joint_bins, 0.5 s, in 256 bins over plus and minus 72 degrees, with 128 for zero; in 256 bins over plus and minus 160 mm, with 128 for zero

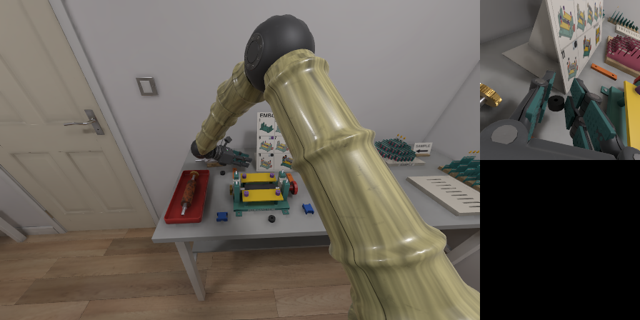R joints 132 -14 27 90 108 84 140, 803 -57 70, 27 -84 -46, -95 -31 1, 27. Torso joints 463. Base. Camera 140 -3 511, 83 -3 -55, -4 -100 0

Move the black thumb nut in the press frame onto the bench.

121 131 133 127 118 137 134 46 129 128 128 128
